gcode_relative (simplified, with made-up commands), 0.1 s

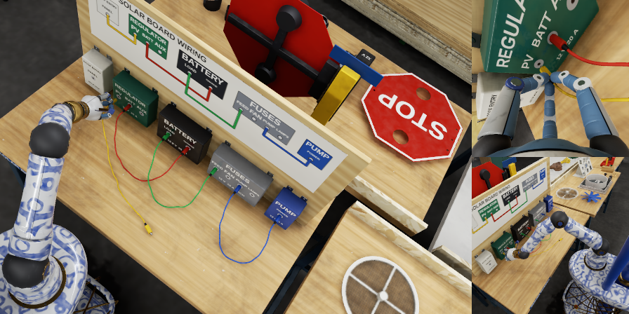R 663 270 84, 79 -3 -61, -61 0 -79, 4, tips 0 -10 146, 9 3 146, -10 4 146. Base. Camera -23 -411 1523, 49 12 -86, 55 -81 21

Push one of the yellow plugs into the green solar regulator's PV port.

G91 G1 X3.1 Y0.3 Z-0.4 A0.0 B0.0 C0.0 S0.0
